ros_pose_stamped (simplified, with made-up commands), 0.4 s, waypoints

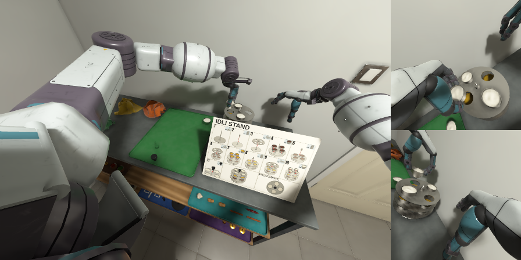R 960 104 194, 11 18 -98, 52 83 21, 119, tips 21 -14 152, 30 130 154, 6 130 154. L 832 369 201, 0 0 -100, -95 -31 0, 46, tips 22 -26 153, 34 -92 155, 9 -92 154. Base. Head 42 43. Camera 160 55 630, 54 49 -69, 67 -74 0
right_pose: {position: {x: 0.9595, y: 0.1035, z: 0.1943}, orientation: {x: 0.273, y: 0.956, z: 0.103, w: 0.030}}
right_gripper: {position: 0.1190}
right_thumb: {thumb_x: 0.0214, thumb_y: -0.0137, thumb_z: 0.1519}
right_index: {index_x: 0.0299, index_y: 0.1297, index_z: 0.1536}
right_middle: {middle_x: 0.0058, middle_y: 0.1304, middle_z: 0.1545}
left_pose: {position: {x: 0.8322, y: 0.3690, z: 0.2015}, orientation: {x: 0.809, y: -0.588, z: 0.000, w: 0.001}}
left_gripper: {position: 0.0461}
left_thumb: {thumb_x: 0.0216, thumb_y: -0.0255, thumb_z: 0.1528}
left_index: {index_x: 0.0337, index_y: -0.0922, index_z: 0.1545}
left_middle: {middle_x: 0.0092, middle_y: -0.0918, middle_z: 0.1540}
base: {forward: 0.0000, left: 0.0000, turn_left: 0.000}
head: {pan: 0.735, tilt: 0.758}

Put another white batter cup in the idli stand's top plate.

right_pose: {position: {x: 0.9595, y: 0.1035, z: 0.1941}, orientation: {x: 0.273, y: 0.956, z: 0.103, w: 0.030}}
right_thumb: {thumb_x: 0.0212, thumb_y: -0.0135, thumb_z: 0.1519}
right_index: {index_x: 0.0300, index_y: 0.1295, index_z: 0.1536}
right_middle: {middle_x: 0.0057, middle_y: 0.1302, middle_z: 0.1545}
left_pose: {position: {x: 0.8894, y: 0.2904, z: 0.2314}, orientation: {x: 0.808, y: -0.589, z: 0.001, w: 0.000}}
left_gripper: {position: 0.0316}
left_thumb: {thumb_x: 0.0228, thumb_y: -0.0416, thumb_z: 0.1498}
left_index: {index_x: 0.0325, index_y: -0.0831, index_z: 0.1524}
left_middle: {middle_x: 0.0091, middle_y: -0.0836, middle_z: 0.1520}
head: {pan: 0.735, tilt: 0.757}
